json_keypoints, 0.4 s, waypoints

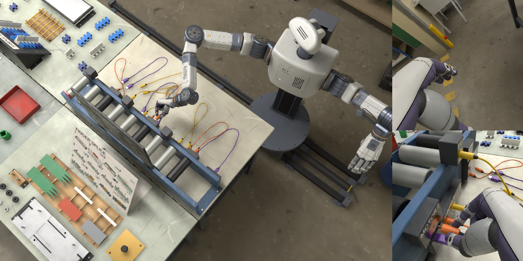R 614 -499 123, 58 -9 -81, -14 -99 0, 2, tips 18 36 125, 16 60 126, 7 45 63, -10 43 56, -22 42 51. L 450 399 417, 0 0 -100, -100 0 0, 96, tips 15 12 123, 21 -106 124, 4 -106 125, -13 -107 122, -28 -104 102. Base. Camera 1171 133 1880, -31 -22 -93, -52 85 -3
{"right": {"points": [544.0, -488.8, 219.6, 615.3, -488.5, 122.5, 612.2, -509.9, 122.6], "thumb": [17.7, 35.5, 124.6], "index": [15.5, 59.6, 125.8], "middle": [6.7, 44.8, 62.6], "ring": [-10.0, 43.0, 56.0], "little": [-21.9, 42.2, 51.0]}, "left": {"points": [450.3, 398.8, 537.2, 392.3, 398.7, 417.2, 508.3, 398.8, 417.1], "thumb": [15.1, 12.0, 123.1], "index": [21.1, -105.7, 124.2], "middle": [4.0, -106.2, 125.3], "ring": [-12.5, -106.9, 121.5], "little": [-28.1, -104.4, 102.2]}, "base": [0.0, 0.0, 0.000]}

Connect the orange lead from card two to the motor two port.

{"right": {"points": [553.4, -490.7, 219.7, 624.7, -490.0, 122.7, 622.2, -509.8, 122.8], "thumb": [18.7, 45.0, 121.4], "index": [17.1, 49.0, 122.6], "middle": [6.6, 44.8, 63.3], "ring": [-10.1, 43.2, 55.7], "little": [-21.6, 42.2, 51.2]}, "left": {"points": [450.6, 399.0, 537.0, 392.5, 398.9, 417.1, 508.5, 399.0, 417.0]}}
